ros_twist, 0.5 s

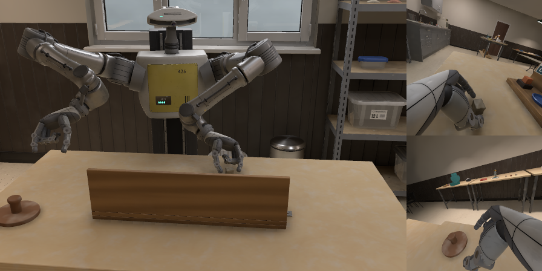R 698 -384 141, 73 -7 -68, -9 -100 0, 45, tips 12 8 134, 16 93 136, 7 47 80, -11 43 71. L 651 171 22, 75 3 -66, 3 -100 0, 28, tips 13 -19 134, 16 -80 136, 7 -47 80, -11 -43 71. Base. Camera 1836 -21 601, -93 8 -36, 9 100 -1

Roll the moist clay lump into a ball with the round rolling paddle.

right_twist: {linear: {x: -0.001, y: 0.000, z: 0.001}, angular: {x: 0.00, y: 0.00, z: 0.00}}
right_gripper: {position: 0.045}
right_thumb: {thumb_x: 0.000, thumb_y: 0.000, thumb_z: 0.000}
right_index: {index_x: 0.000, index_y: 0.000, index_z: 0.000}
right_middle: {middle_x: 0.000, middle_y: 0.000, middle_z: 0.000}
right_ring: {ring_x: 0.000, ring_y: 0.000, ring_z: 0.000}
left_twist: {linear: {x: 0.006, y: 0.000, z: -0.003}, angular: {x: 0.00, y: -0.01, z: 0.01}}
left_gripper: {position: 0.000}
left_thumb: {thumb_x: 0.004, thumb_y: -0.020, thumb_z: -0.001}
left_index: {index_x: 0.002, index_y: 0.021, index_z: -0.001}
left_middle: {middle_x: 0.000, middle_y: 0.000, middle_z: 0.000}
left_ring: {ring_x: 0.000, ring_y: 0.000, ring_z: 0.000}
cmd_vel: {linear: {x: 0.000, y: 0.000}, angular: {z: 0.000}}
